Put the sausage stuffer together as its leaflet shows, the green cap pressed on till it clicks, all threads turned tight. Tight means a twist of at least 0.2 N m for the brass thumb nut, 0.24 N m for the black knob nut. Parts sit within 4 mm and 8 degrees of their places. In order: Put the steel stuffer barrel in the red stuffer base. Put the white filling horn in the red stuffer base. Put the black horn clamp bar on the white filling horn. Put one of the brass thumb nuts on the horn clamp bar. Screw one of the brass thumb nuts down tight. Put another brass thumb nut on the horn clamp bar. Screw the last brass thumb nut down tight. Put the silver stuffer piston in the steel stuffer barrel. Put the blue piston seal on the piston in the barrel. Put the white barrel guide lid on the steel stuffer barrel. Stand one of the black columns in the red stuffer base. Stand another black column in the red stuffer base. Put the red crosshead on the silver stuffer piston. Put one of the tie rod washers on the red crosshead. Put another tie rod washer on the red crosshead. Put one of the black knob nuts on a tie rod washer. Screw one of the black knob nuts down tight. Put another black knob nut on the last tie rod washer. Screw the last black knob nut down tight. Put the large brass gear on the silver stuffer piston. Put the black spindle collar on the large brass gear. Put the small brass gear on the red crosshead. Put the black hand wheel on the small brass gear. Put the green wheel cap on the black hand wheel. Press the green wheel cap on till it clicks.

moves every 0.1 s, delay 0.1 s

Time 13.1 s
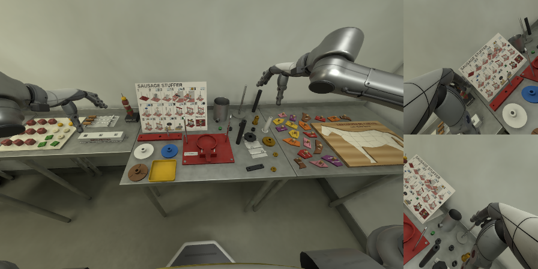C546 R569570378494598516470483594104t509490633i525612635m506613635r489613631e644542287 L399580351504598517480517404103t509510633i525388635m506387635r489387631e348526240 E497546

hold
hold
hold
Rt500498499i500504498m500501499
Rt499489495i500514493m500509495r500504498
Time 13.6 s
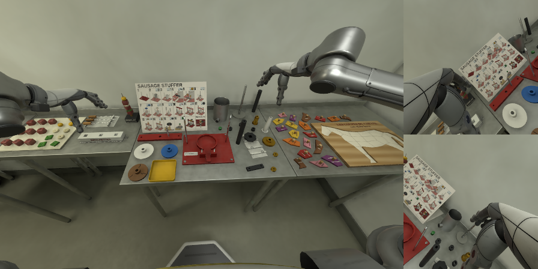C546 R569570378494598516470483594104t509490633i525612635m506613635r489613631e644542286 L399580351504598517480517404103t509510633i525388635m506387635r489387631e348526241 E497546

Rt498480490i500522486m500514491r500512493
Rt497475484i500522483m500521485r500520487
Rt498482486i500516484m500519484r500526480
Rt499490491i500509490r500517485
